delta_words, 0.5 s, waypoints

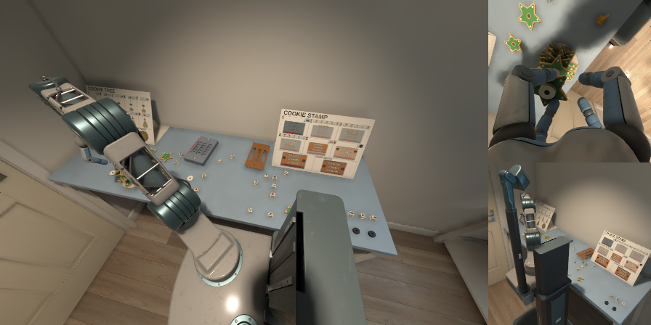R -541 490 452, 0 100 0, -38 0 -93, 61, tips 0 -45 158, 35 0 156, 0 36 155, -42 0 157. Base. Head -78 50. Camera 703, 0 77 64, 100 0 0

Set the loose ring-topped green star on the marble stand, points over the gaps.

R down 36 close 15t500505499i500500499m500500500r508502498 B500500500
